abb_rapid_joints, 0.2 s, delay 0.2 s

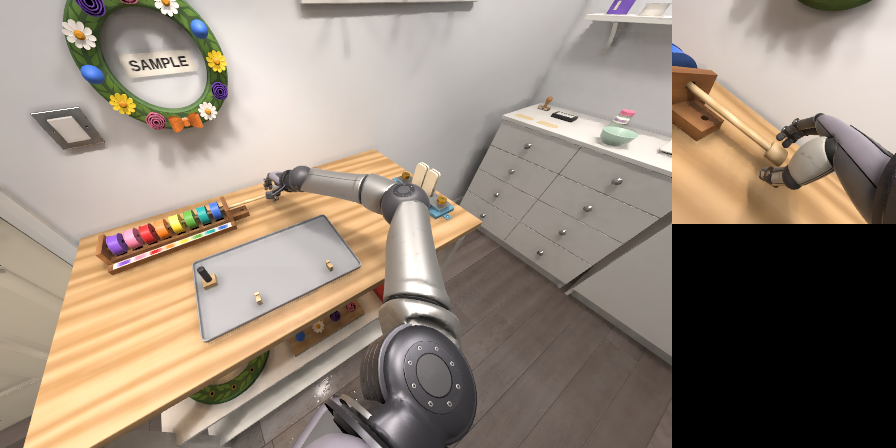R joints 101 66 65 74 -109 -21 49, 657 -393 48, 40 15 -90, 88 -32 34, 40, tips 13 13 105, 20 65 105, 5 65 105, -9 34 55. Torso joints 691. Base. Head -50 45. Camera 102 -65 516, 45 -54 -71, -77 -64 0
MoveAbsJ [101.4,65.6,65.3,74.1,-108.9,-21.3,49.2], vmax, fine, tool0;
g_MoveTo 39.8;
Set_thumb [12.9,13.0,104.9];
Set_index [20.1,65.5,105.4];
Set_middle [5.4,65.3,105.4];
Set_ring [-8.9,33.9,55.1];
Set_torso [691.1];
Set_base [0.0,0.0,0.0];
Set_head [-50.5,45.4];

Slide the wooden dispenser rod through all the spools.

MoveAbsJ [101.4,65.6,65.3,74.0,-108.8,-21.2,49.1], vmax, fine, tool0;
g_MoveTo 25.1;
Set_thumb [12.9,23.7,104.0];
Set_index [19.7,58.3,105.0];
Set_middle [5.4,57.5,105.5];
Set_ring [-8.8,33.9,55.2];
